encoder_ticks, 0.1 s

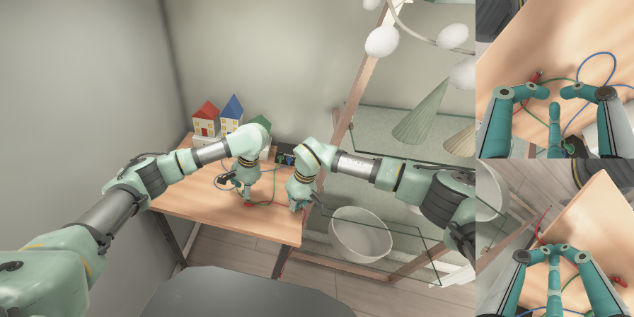R joints 78 21 -96 83 -129 94 118, 533 -92 16, 0 -1 -100, -14 99 -1, 0, tips 0 -8 146, 5 2 147, -6 2 147. L joints 63 18 -67 88 103 -130 4, 541 89 54, 9 8 -99, 23 97 10, 20, tips 0 18 133, 15 -9 133, -15 -9 133. Torso joints 372. Base. Head 12 43. Camera 107 17 611, 71 15 -69, 21 -98 0
2931,2285,952,2993,578,3119,3389,0,0,-8,146,5,2,147,-6,2,147,2769,2250,1284,3051,3226,571,2098,20,0,18,133,15,-9,133,-15,-9,133,372,0,0,2048,2186,2538

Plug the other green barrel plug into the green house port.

2928,2285,953,2990,578,3115,3388,3,0,4,140,-11,-7,137,10,-6,137,2755,2256,1323,3058,3162,572,1832,20,0,18,133,15,-9,133,-16,-9,132,372,0,0,2048,2185,2538
